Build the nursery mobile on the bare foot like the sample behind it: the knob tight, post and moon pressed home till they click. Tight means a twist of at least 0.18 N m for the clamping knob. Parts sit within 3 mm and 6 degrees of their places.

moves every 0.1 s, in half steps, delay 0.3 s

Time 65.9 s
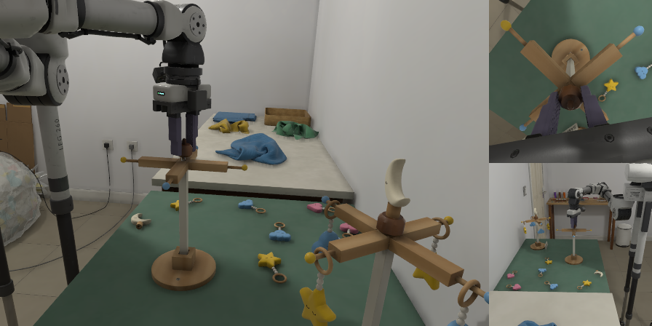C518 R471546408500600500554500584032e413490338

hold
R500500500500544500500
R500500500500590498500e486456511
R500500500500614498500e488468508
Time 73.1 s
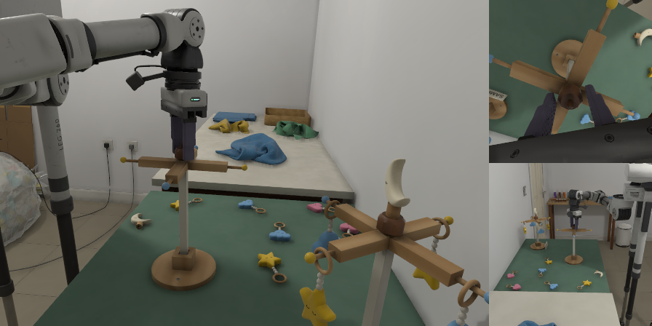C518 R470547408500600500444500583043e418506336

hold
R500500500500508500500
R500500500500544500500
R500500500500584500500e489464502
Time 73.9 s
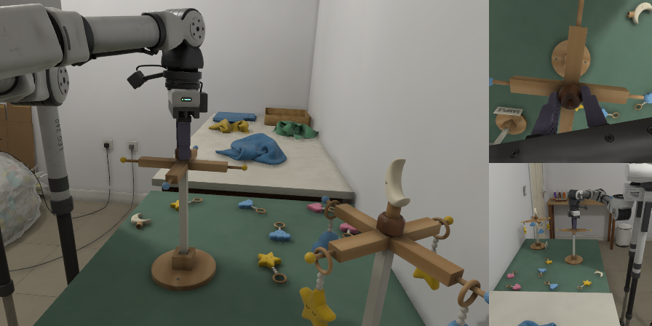C518 R470547408500600500490500600031e416501337

R500500500498614498500
R500500500498614498500e484446511
R500500500500612500500
R500500500500614500500e494472509
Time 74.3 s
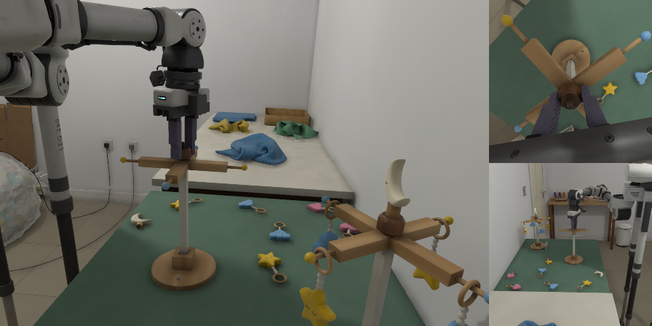C518 R470547408500600500565500576031e413492338

R500500500500614500500e497488504
R500500500500614498500e500502500
R500500500500614498500e498500500
R500500500498614500500e504506499
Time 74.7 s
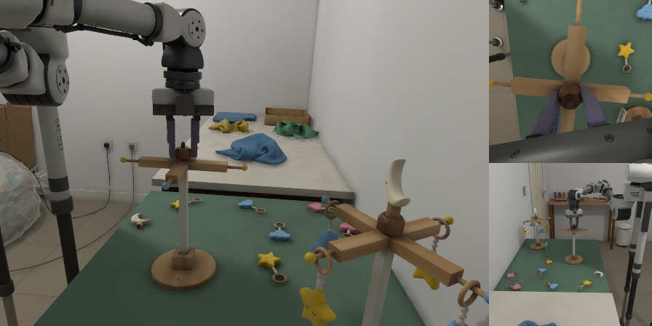C518 R470548408500600500600500507031e411485339

R500500500498614500500e502500500
R500500500498612498500e499492504
R500500500500614498500e498496502
R500500500498614498500e500496502
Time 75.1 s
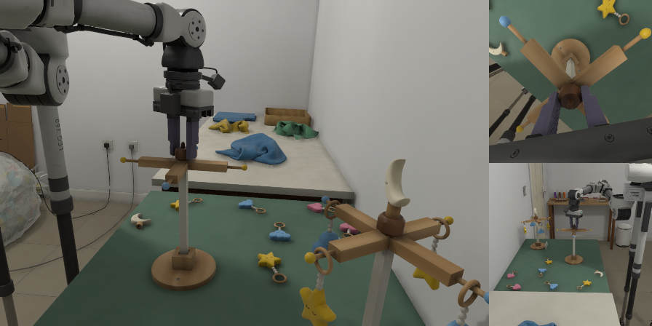C518 R470548408499600500575501433031e412486339

R500500500498614498500e500504498
R500500500498614500500e500498500
R500500500500614500500e500504498
R500500500500614500500e497488504
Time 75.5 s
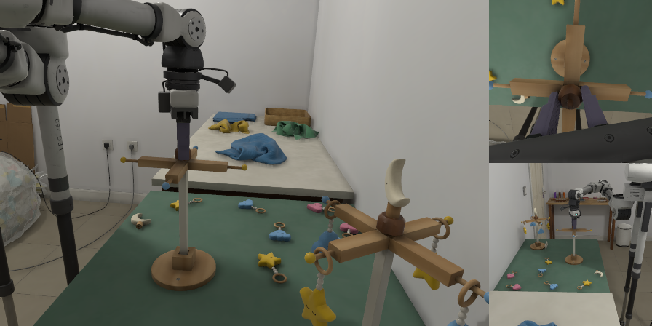C518 R470548408500600500505500400031e411485339

R500500500498614500500e504500501
R500500500498614500500e500494502
R500500500498614500500e504506499
R500500500500614500500e498492502
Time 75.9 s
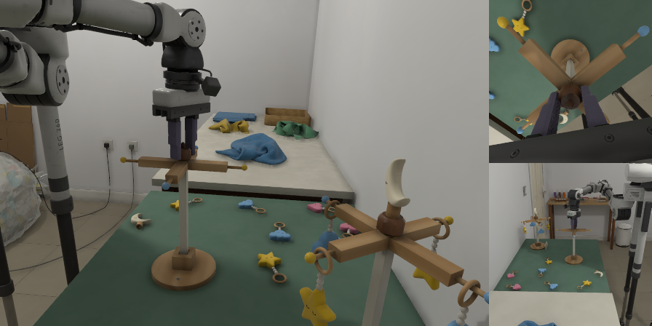C518 R470548408500600500432500427031e411485339

R500500500500612500500
R500500500500606498500
R500500500498570500500e492470511
hold
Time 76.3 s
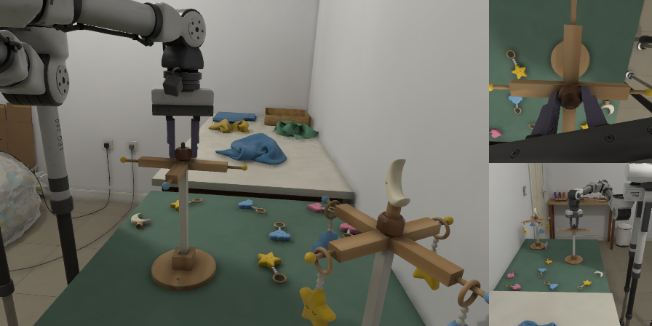C518 R470548408499600500400499498031e411483340

R500500500500504500500
hold
R500500500500500500512
hold
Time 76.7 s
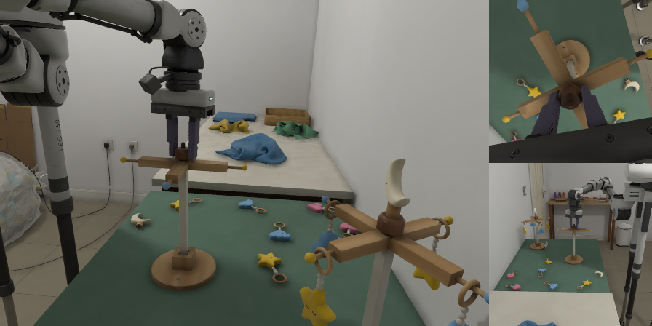C518 R470548408500600500404500528031e410479342

hold
hold
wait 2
R500500500500494500500
R500500500500456500500
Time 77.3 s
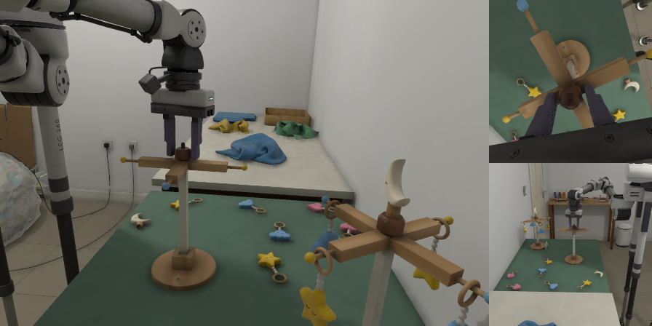C518 R470548408500600500404500528043e410479342

R500500500500416500500
R500500500500392500500
R500500500500388500500e515554485
R500500500500386502500
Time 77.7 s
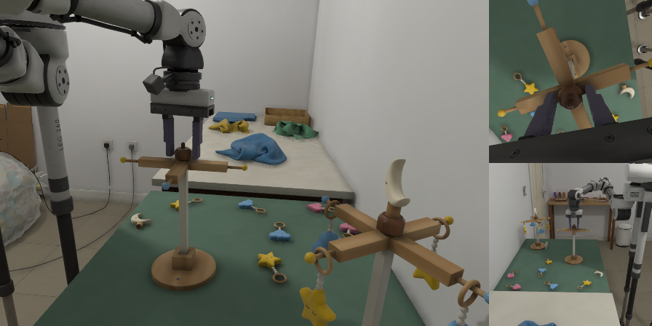C518 R470548408500600500400500500043e410482340

R502500500500386502500
R502500500500386500500
R500500502500386500500
R498500500500388500500e517548497
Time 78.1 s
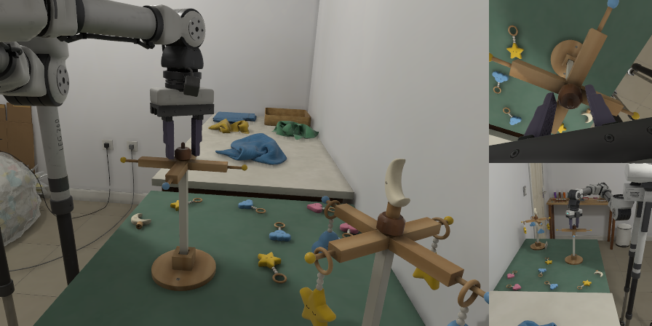C518 R470548408500600500430499428043e413492338

R500502500500388502500
R500502500500388502500e504510499
R500500500500386502500
R498498500500386500500e500504500
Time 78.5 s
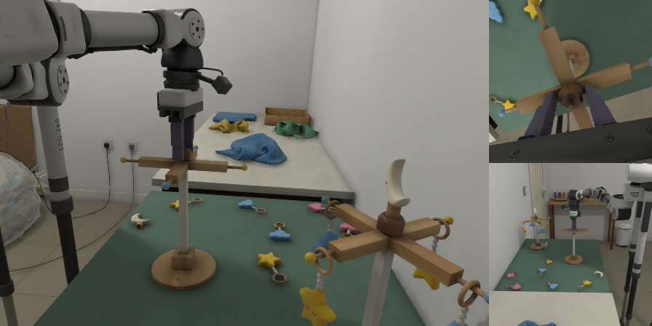C518 R470548408500600500502500400043e416502336

R500500500502386500500e496500499
R502500500502388500500
R500500500500388502500e500496500
R500500500500386502500e500496500
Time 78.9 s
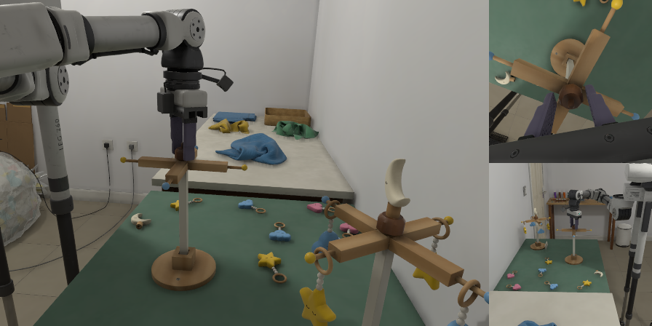C518 R470548408500600500573500432043e416502336

R500500500500386500500e498498500
R500500500502386500500e494494499
R500500500500386500500
R500500500500388502500e502498500
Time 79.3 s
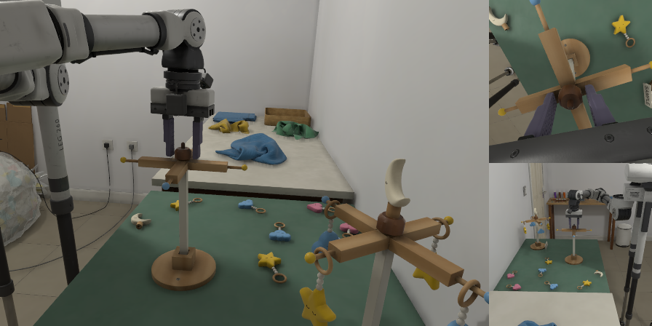C518 R470548408500600500600500504043e416502336

R500500500500388502500e502500500
R500500498500388500500
R500500500500386500500e498498500
R500500500500386502500e500494500
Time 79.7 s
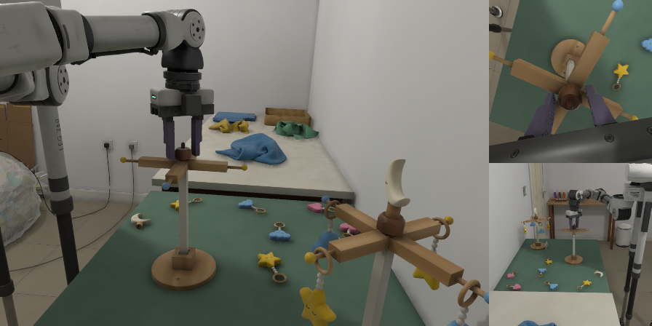C518 R470548408500600500567501574043e416501337

R500500500500386502500e502500500
R500500500502386500500e500500502
R500500500500394500500
R500500500500432500500
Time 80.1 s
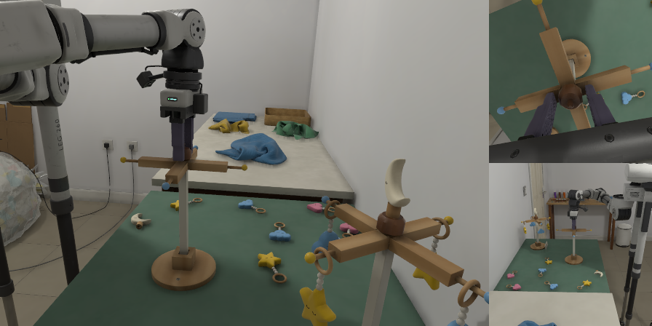C518 R470548408500600500494500600043e417502336

R500502502500472500500
hold
R500500500500500500460
R500498500500500500460
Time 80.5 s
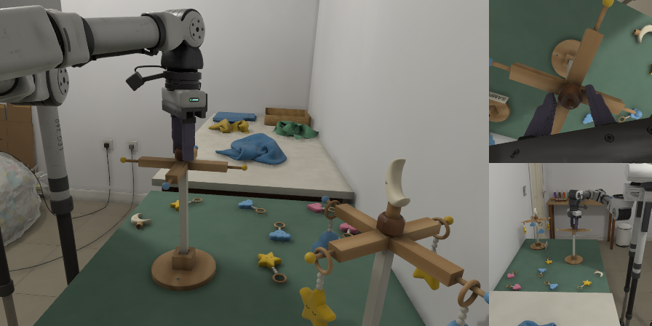C518 R471548408500600500446500584043e417504336

R500500500500500500460
hold
hold
R500500500500500500469
R500500500500508500500
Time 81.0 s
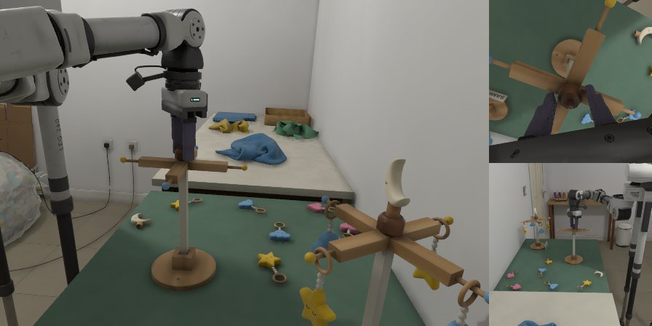C518 R470548408500600500446500584038e417504336

R500500500500544500500
R500500500500586500500e489460504
R500500500500608500500
R500500500500614500500
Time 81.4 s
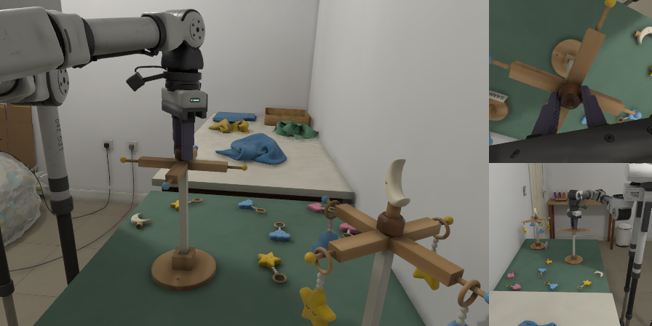C518 R470548408500600500450500587031e417503336

R500500500500614500500
R500500500498614498500
R500500500498612498500
R500500500500614500500
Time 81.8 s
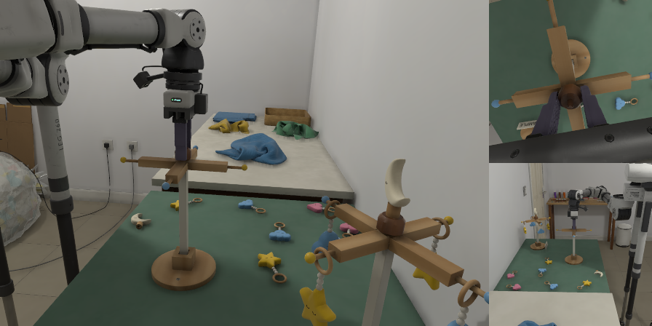C518 R470548408500600500522500598031e414494337

R500500500500614500500e497478507
R500500500500614500500
R500500500500614500500e500496502
R500500500498614498500e500498500
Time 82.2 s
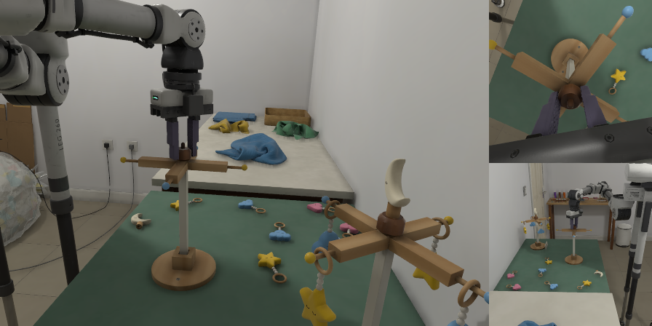C518 R470548408500600500585500552031e411486339

R500500500498614498500e502506498
R500500500500614498500e500500502
R502500500500614498500e500506498
R502500500500614498500e500502500
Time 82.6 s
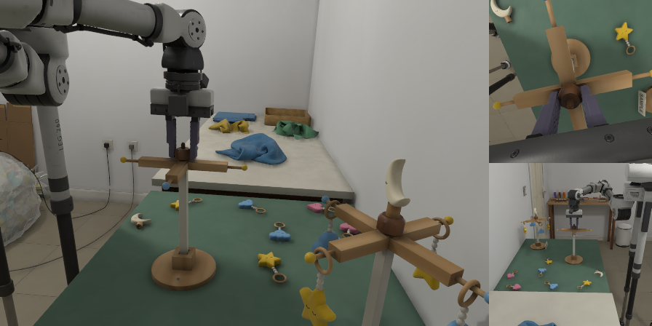C518 R470548408500600500597500476031e411485339

R502500500498614498500e498492502
R502500500498614498500e500496502
R502500500498614498500e498496500
R502500500498612498500e500504498
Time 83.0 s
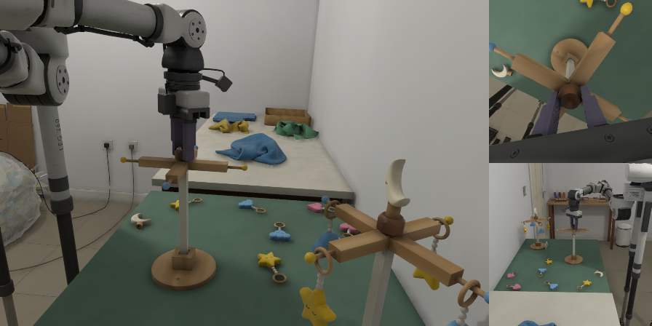C518 R470548408499600500550501414031e411485339

R500500500498612498500e500496502
R500500500498614500500e502504498
R500500500498614500500
R502500500498614500500e502498500
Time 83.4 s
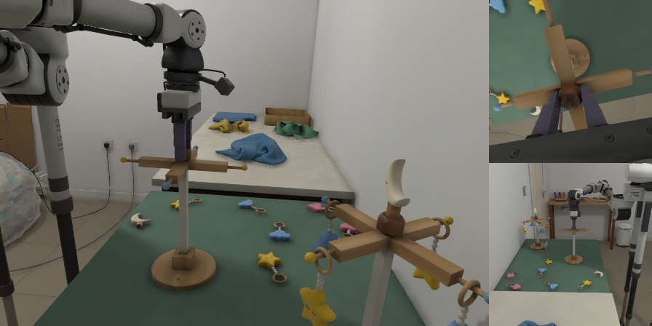C518 R470548408500600500474500404031e411485339

R500500500498614500500e500494502
R500500500498614500500e505510497
R500500500498614500500e500494500
R500500500500606500500
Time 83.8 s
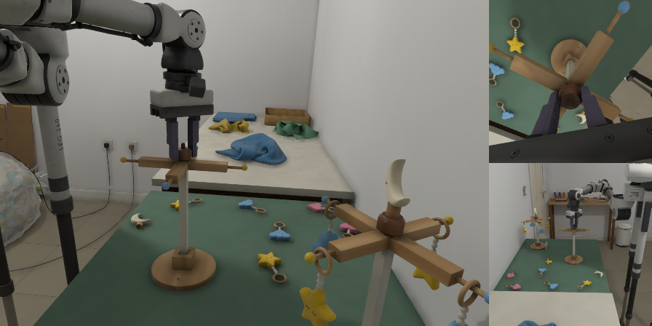C518 R470548408500600500412500452031e411485340

R500498498500570500500
hold
R500498500500506500500
hold
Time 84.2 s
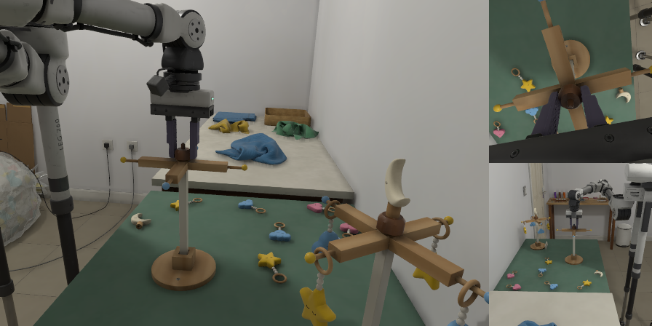C518 R470548408500600500403500525031e410482340

hold
hold
hold
hold
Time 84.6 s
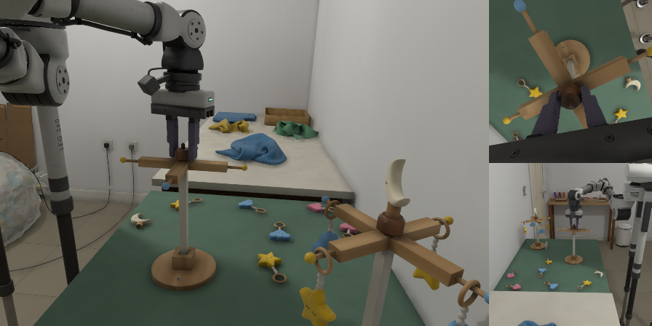C518 R470548408500600500405500530031e410481341

hold
hold
R500496500500500500513
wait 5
R500502500500474500500
R500502500500432500500
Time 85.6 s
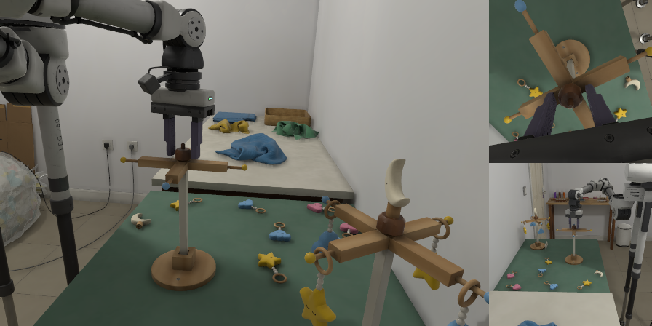C518 R470547408500600500405500530044e410481341

R500500500500400500500e515548487
R500500500500388502500
R500500500500384502500
R500502500500384500500
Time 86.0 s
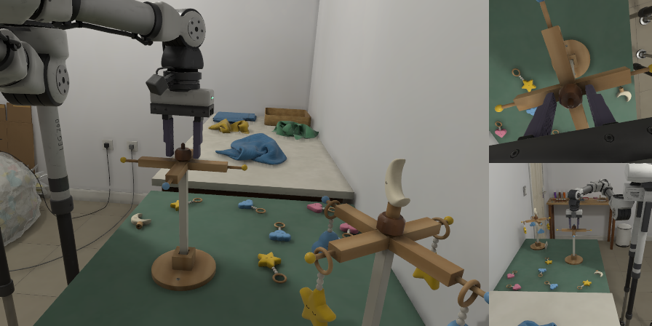C518 R470548408500600500400500491044e411486339

R500502502500386500500e514552490
R500500502500386500500
R500500500500386502500
R500500498500384502500e509524498
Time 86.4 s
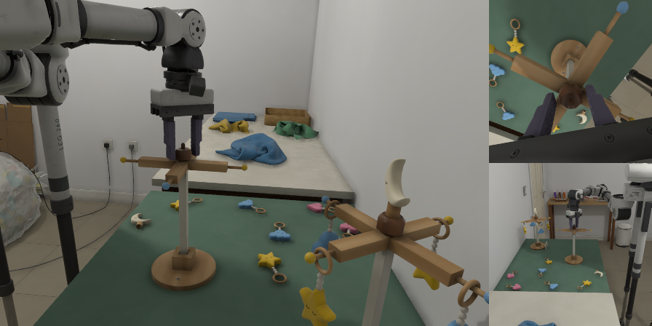C518 R470548408500600500437500422044e414496337

R500500500500384500500e502504500
R500500500500386500500
R500500500500386500500e496490501
R500500500502384502500
